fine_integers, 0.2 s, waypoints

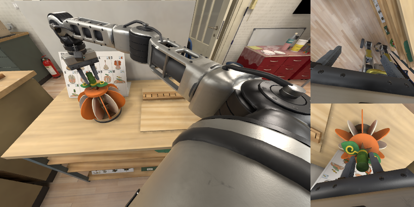R 605 -176 236, 0 -1 -100, 3 100 -1, 39. L 280 250 302, 0 0 -100, 0 -100 0, 110. Base. Head -48 45. Camera 95 -60 503, 47 -52 -71, -74 -67 0
60530,-17587,23616,463,31363,-86,3853,27979,24957,30200,-31415,-1,5,11000,0,0,0,-8356,7867

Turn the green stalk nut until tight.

60530,-17626,23660,-708,31380,-55,0,27975,24953,30204,-31414,-1,3,11000,-3,2,2,-8229,7832
